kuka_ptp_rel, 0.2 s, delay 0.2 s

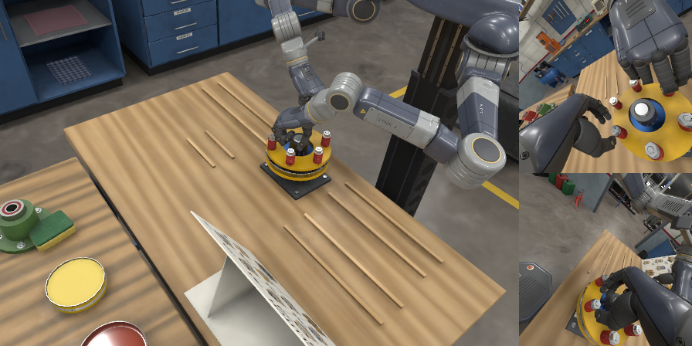R joints 46 89 -87 108 112 -62 -37, 378 -55 183, 0 0 -100, -7 100 0, 30, tips 15 24 124, 24 69 125, 6 69 125, -10 40 66, -21 39 60. L joints 35 79 -77 92 85 -66 -10, 504 34 183, 0 -1 -100, -43 90 -1, 30, tips 15 -25 125, 24 -69 125, 7 -70 125, -10 -40 66, -22 -39 60. Torso joints 620. Base. Camera 1051 695 896, -40 -59 -70, -85 53 4

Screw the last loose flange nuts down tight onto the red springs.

R: PTP_REL {A1 -1.18, A2 -0.54, A3 0.31, A4 -2.07, A5 1.87, A6 -2.66, A7 -5.13}
R: GRIP(29.8)
L: PTP_REL {A1 0.12, A2 0.26, A3 -0.46, A4 1.25, A5 -2.38, A6 0.38, A7 4.77}
